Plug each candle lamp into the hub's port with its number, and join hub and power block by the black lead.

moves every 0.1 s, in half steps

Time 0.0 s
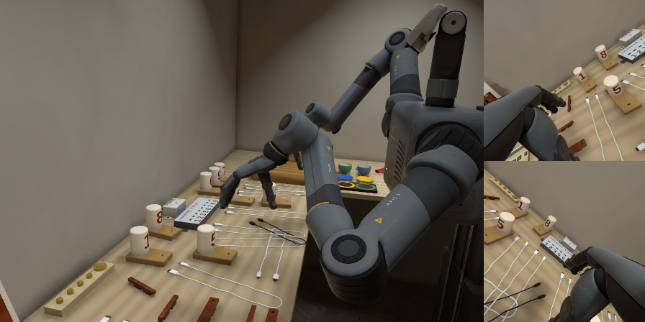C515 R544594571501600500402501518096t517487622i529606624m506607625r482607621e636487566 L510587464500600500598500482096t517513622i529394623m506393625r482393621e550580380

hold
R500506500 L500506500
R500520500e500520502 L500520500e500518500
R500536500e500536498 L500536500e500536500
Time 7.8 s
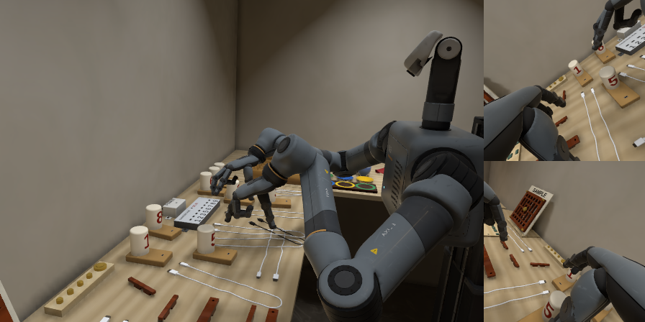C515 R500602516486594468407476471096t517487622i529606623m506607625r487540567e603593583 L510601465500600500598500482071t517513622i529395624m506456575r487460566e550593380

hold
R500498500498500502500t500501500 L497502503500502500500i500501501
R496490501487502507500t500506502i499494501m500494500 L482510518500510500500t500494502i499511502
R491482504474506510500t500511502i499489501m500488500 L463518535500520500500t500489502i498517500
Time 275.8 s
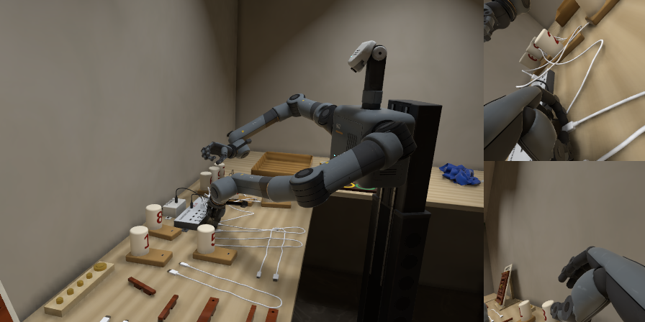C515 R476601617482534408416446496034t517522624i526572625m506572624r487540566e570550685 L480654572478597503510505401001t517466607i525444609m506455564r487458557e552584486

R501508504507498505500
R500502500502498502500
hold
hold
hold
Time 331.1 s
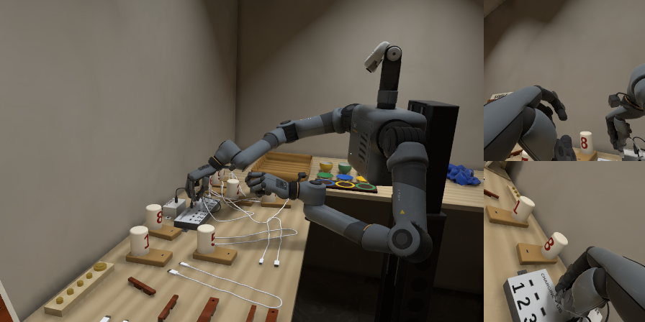C515 R463632579485599497407485466000t518540623i524552625m506553625r487542556e557577653 L512608548419546536559569542012t518474608i526433609m506456575r487459567e618615470

R500536502
R502520502500500502500
hold
hold
hold
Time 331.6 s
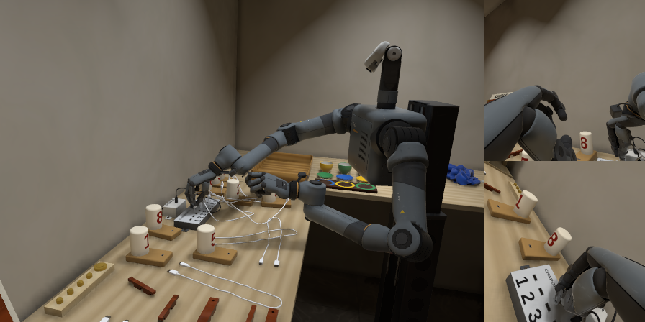C515 R463636579484599497407484466000t518540623i524552625m506553625r487542556e557579652 L512609548419546536559569542012t518474608i526433609m506456575r487459567e618615470

hold
R502504500500500498500
R506508501
R506508501500498498500
R506508501
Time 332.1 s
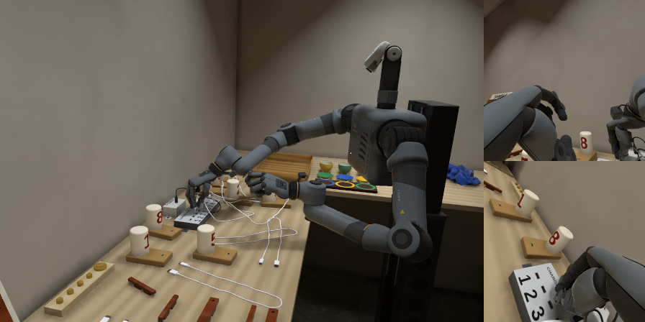C515 R464637579485599497407485466000t518540623i524552625m506553625r487542556e558580653 L512608548419546536559569542012t518474608i526433609m506456575r487459567e618615470

R504510499
R502512500
R500512500
R500512500
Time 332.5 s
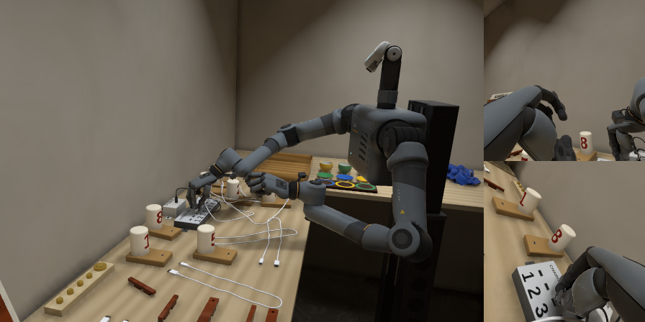C515 R464639579485599497407485465000t518540623i524552625m506553625r487542556e558581652 L512608548419546536559569542012t518474608i526433609m506456575r487459567e618615470

R500512502
R502512502
R502512502
hold
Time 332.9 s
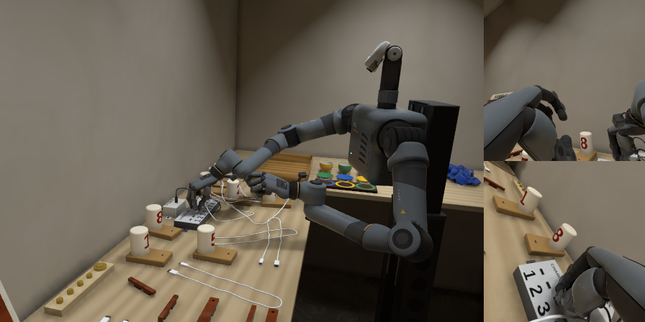C515 R464640579485599497407484465000t518540623i524552625m506553625r487542556e558582652 L512608548419546536559569542012t518474608i526433609m506456575r487459567e618615470

R500510502500500498500
hold
L498500500
Rt504530485i499482492m500482490r500501500
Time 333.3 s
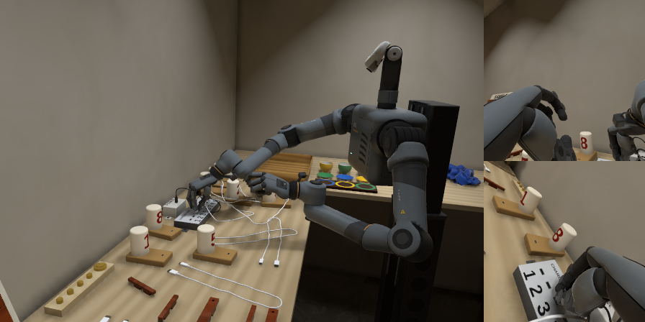C515 R464640579485599496407485465000t518540623i524552625m506553625r487542556e558582652 L512608548419546536559569542012t518474608i526433609m506456575r487459567e618615470

R500516502t504532484i498482491m500481489
R501524504t504532483
R501528504
R501530506
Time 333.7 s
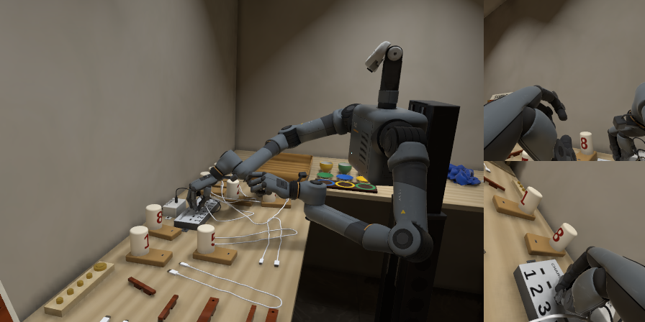C515 R464641579484599496408484465000t518540623i524551625m506553625r486543556e558582652 L513608548419546536558569542012t518474608i526433609m506456575r487459567e618615470

R501530506
hold
hold
hold
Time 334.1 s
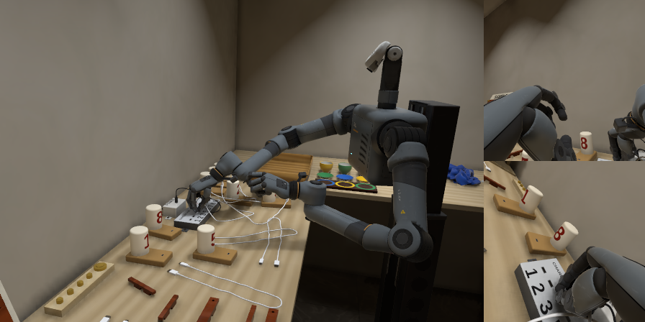C515 R464642579484599496408484465000t518540622i524551625m506553625r486543556e559583652 L512608548419546536559569542012t518474608i526433609m506456575r487459567e618615470

hold
R500510502
R500500500t503525489i499486494m500485493
R500498500t501509497i500495498m500495498
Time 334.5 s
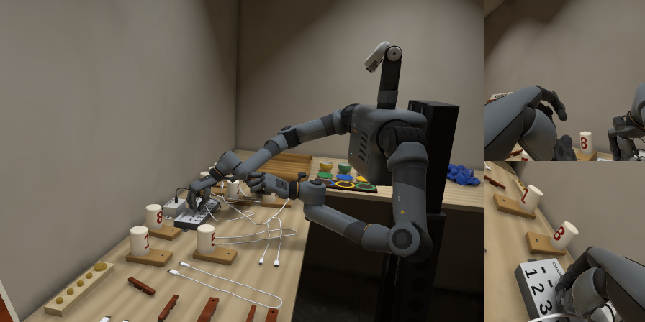C515 R464642579485599497407485465000t518540623i524552625m506554625r486543556e558583652 L512609549419546536559569542012t518474608i526433609m506456575r487459567e618615470

Rt500499500i500501500m500500499
Ri500501500m500501500
Rt500499499i500501499m500502499
Rt500498499i500502499m500502499
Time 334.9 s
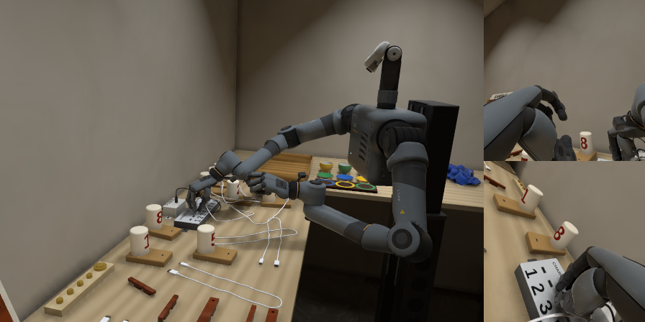C515 R464642579486599497407485466001t518538623i524554625m506556625r486543556e558583652 L512608548419546536559569542012t518474608i526433609m506456575r487459567e618615470

Rt500495500i501507500m500506499r500499502
Rt499489501i501512500m500510500r500499505
Rt499492501m500508500r500499505
Rt499496501i500505500m500503500r500499505
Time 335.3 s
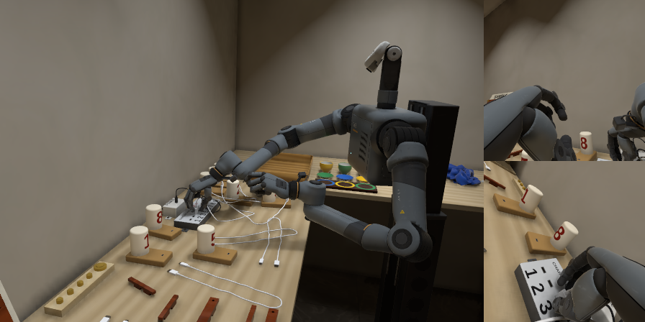C515 R464642579486599496407485466020t517529623i525565624m506565625r487542561e558582652 L512608549419546536559569542012t518474608i526433609m506456575r487459567e618615470

R500498500r500499505
R500486500i500499500r500499504
R500468498t500498500i500502500m500503500r500499503
R500444498m500503500
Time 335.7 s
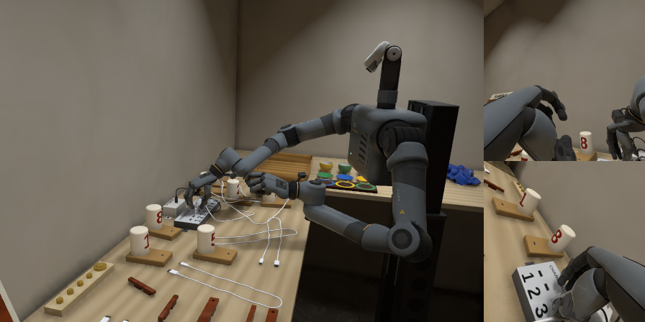C515 R464637579486599496407485466022t517528624i525566624m506566625r487540566e558581653 L512608549419546536559569542012t518474608i526433609m506456575r487459567e618615470

R500432500e493464514
R502454500t500499500e494472510
R502484500
hold
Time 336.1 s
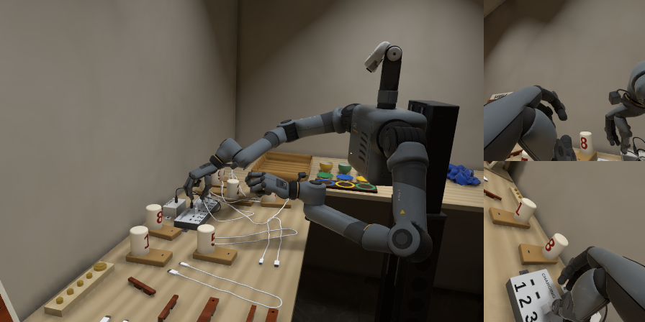C515 R464629579485599497407485465024t517526624i525567625m506568625r487540566e557576655 L512608548419546536559569542012t518474608i526433609m506456575r487459567e618615470

hold
hold
hold
R500484500t500495500i500505500m500504500 L485508497490500492500t500501499i500502499
R500470500 L470516496480500482500t500497499i500505498m500500499r500500499
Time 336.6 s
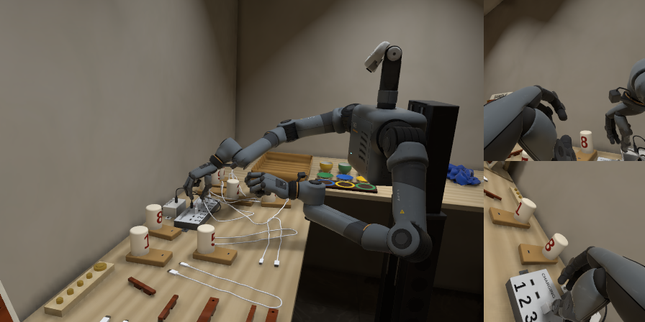C515 R464628579486599497407485465026t517525624i525569625m506568625r487540567e557576655 L511609548420549535560569540012t518474608i526434609m506456575r487459567e617615470

R500458502498500500500 L465520498472500474500t500500499i500502499m500501500r500501500
R505456503494500501500i500501500 L463520498467502471500t499500500i500499500m500500501e442486499
R512456508488500503500m500501500 L463518500462502467500m500500501r500500501e428478498
R517462513482500504500 L463518498459502464500t500500501i500498501
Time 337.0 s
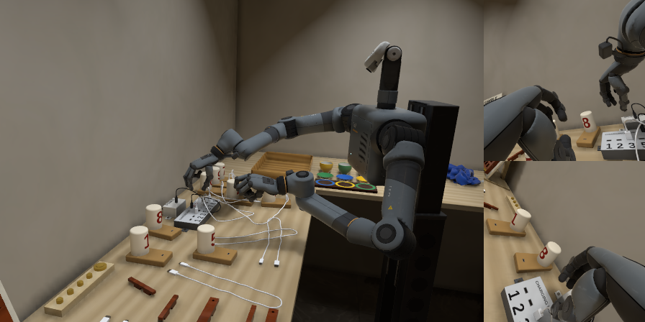C515 R465619580484598492408483466033t517522624i526572625m506572625r487540567e558573659 L503614547433572521574562524011t517473607i526435608m506456575r487460567e605613471

R522466516477500505500 L465520500457502462500
R526468517473498506500 L466518502456504461500
R529472518471498507500 L467518501461510462500
R529474520469500507500 L467518499465518463500
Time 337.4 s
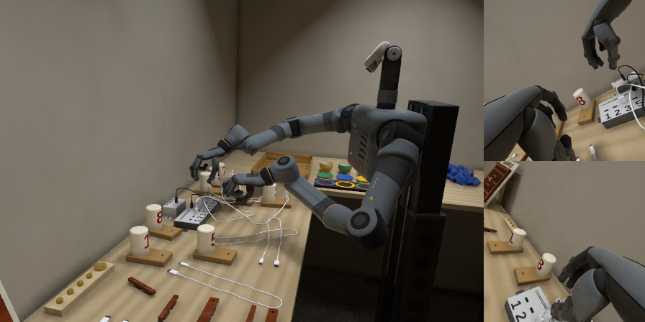C515 R470612583480594473409472470034t517522624i526572625m506572625r487540567e565575669 L496619546457590498590543504011t517473608i526434609m506456575r487460567e588607474

R531474520467500507500 L467520497471526463500
R531474520465498508500 L467518497477532462500
R531476520464498506500 L469518497480536464500
R531478522464498506500 L469518497482538463500
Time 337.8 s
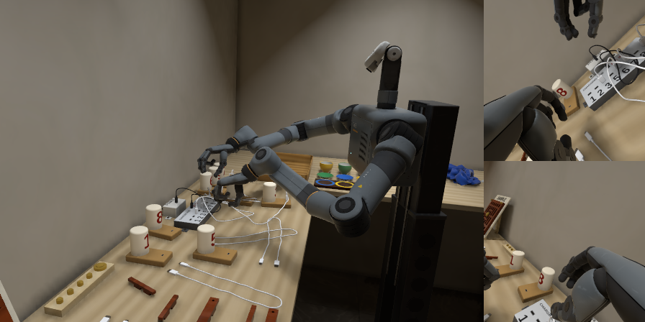C515 R477605586475583450411461479034t517522624i526572625m506572625r487540567e576580678 L490624545481597487596515477011t517473608i526434609m506456575r487460567e577598475

R533480519463498508500 L467520497482538463500
R533480519463498508500 L467520497484538465500
R533478517465498508500 L470520496495544477500
R531478518467498507500 L472522494508550488500
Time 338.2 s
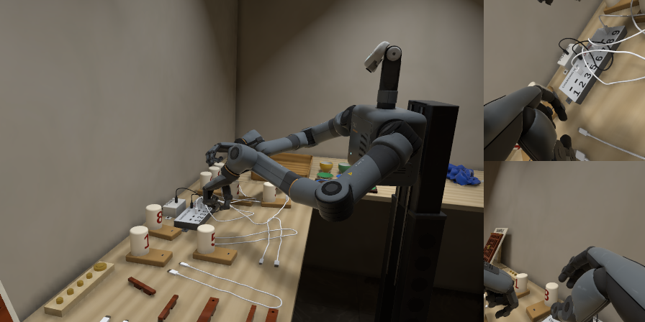C515 R483600591471565430413451490034t517522624i526572625m506572625r487540567e589589682 L483628545500598479585489449011t517473608i526434609m506456575r487460567e567590479

R532478515469498507500 L471522490515552495500
R532478515471500507500 L469524489517554494500
R530480516473500506500 L467526491517552494500
R527480519477498505500 L468528493516546497500
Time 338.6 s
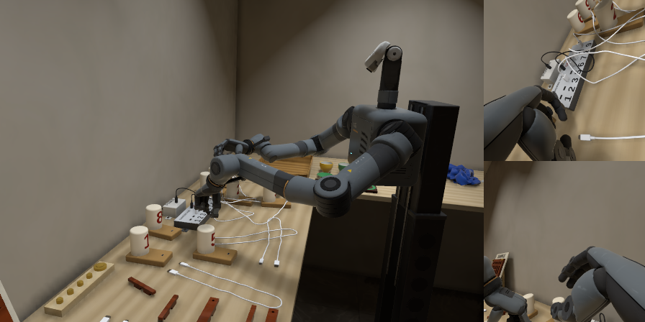C515 R490594594468547418416445501034t517522624i526572625m506572625r487540567e599598682 L477633543499600491558493419011t517473608i526434609m506456575r487460567e565587480

R526480515480498504500 L470528494514540497500
R523482513484500503500 L476532495512534497500
R514490507 L485538495508524498500
R504496501 L491544498504512499500
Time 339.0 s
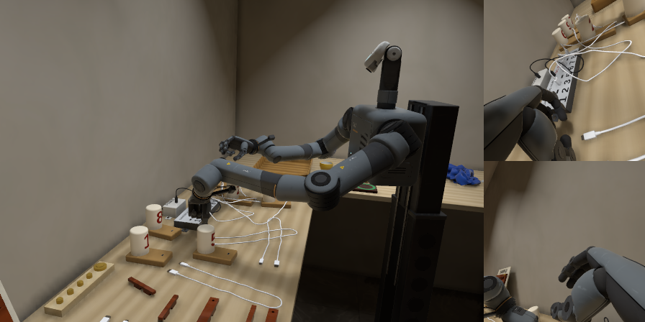C515 R495590597467537413418444507034t517522624i526572625m506572625r487540567e605601682 L471641542500600500536499407011t517473608i526434609m506456575r487460567e560587488

L496528499
L500510498500502500500
hold
hold
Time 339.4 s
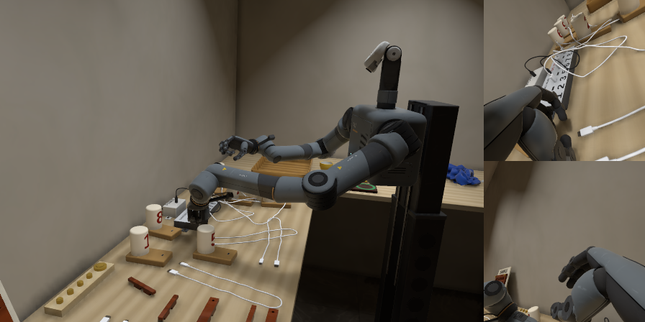C515 R494590596467537413418444507034t517522624i526572625m506572625r487540567e605601682 L471644542501600500534500406011t517473608i526434609m506456575r487460567e560587490

hold
hold
L507516505
L516532507
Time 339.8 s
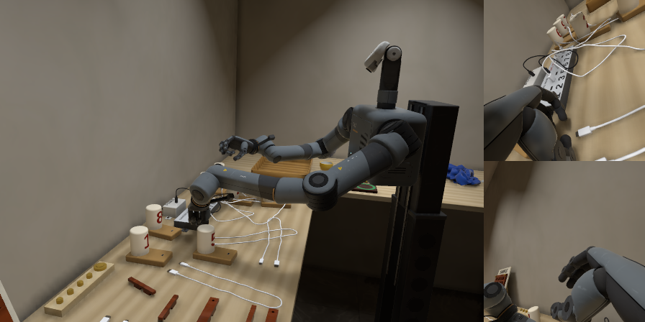C515 R494590596467537413418444507034t517522624i526572625m506572625r487540567e605601682 L472647543501600500534500406011t517473608i526434609m506456575r487460567e560588490

L518538506498502502500
L515534505
L511530504500502500500
L504522501
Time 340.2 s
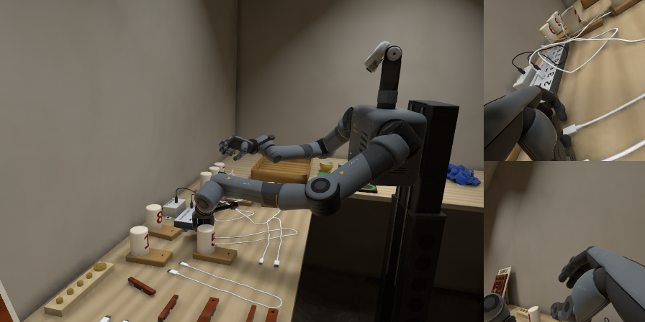C515 R495590596467537413418444507034t517522624i526572625m506572625r487540567e605601682 L475653544500600500533500405011t517473608i526434609m506456575r487460567e562591490

L500512500
hold
hold
hold
L502502500
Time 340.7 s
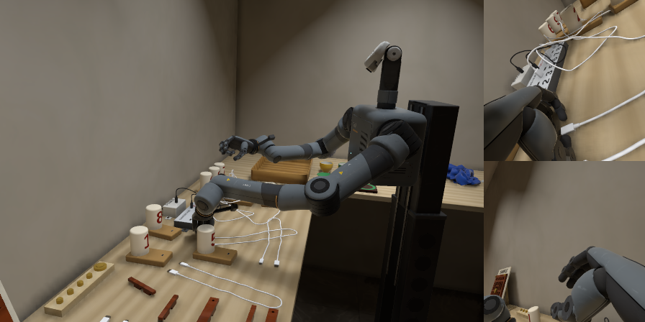C515 R494590596467537413418444507034t517522624i526572625m506572625r487540567e605601682 L475654544500600500533500405011t517473608i526434609m506456575r487460567e562592491

hold
L500504500
L500506500t500501500
Lt500495500i500505500
hold
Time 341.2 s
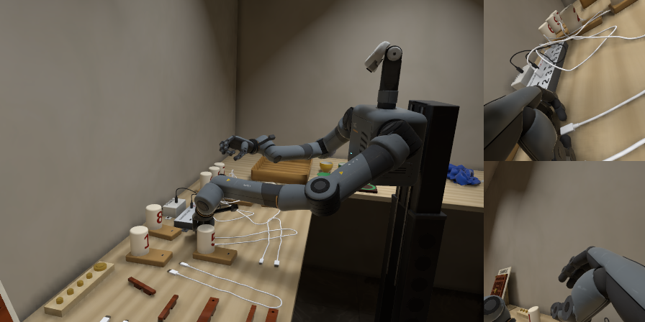C515 R495590596467537413418444507034t517522624i526572625m506572625r487540567e605601682 L475655544500600500533500406010t517472607i526435609m506456575r487460567e562592491

Lt500496500
Li500505500
hold
Lt500499500i500504500
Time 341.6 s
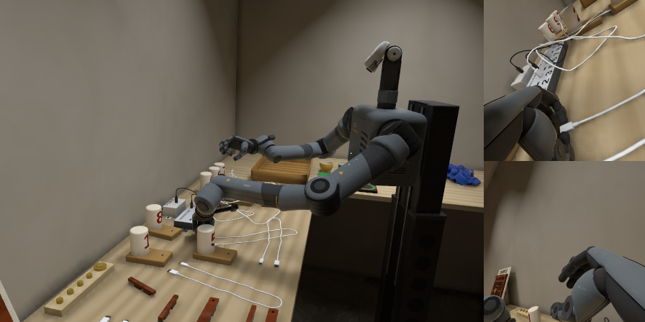C515 R495590597467537413418444507034t517522624i526572625m506572625r487540567e605601682 L475655544500600500533500406003t518468607i525441608m506456575r487460567e562592491

Lt500498500i500504500
L500506498t500501500i500500501
Lt500498499i500503499m500500498r500500498
Lt501493497i500506496m500500497r500500497
